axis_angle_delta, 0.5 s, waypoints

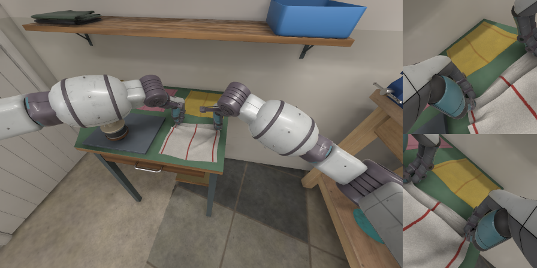R 767 -59 761, -2 0 -100, 100 5 -2, 0, tips 22 58 149, 30 69 154, 6 65 151. L 805 135 763, 0 1 -100, -97 26 0, 0, tips 23 -52 151, 30 -70 154, 6 -65 152. Base. Head 2 46. Camera 256 3 1239, 69 2 -72, 3 -100 0

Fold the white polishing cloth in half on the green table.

right position: -0.3 0.1 2.2; rotation: 0.04 -1.00 0.00 2.3; thumb: 0.3 1.6 -0.7; index: -0.1 -1.7 -0.7; middle: 0.0 -0.3 -0.1
left position: -0.6 0.1 2.0; rotation: -0.40 -0.92 0.00 1.6; thumb: 0.2 -2.1 -1.0; index: -0.1 1.8 -0.8; middle: 0.0 0.3 -0.2
base: 0.0 0.0 0.0
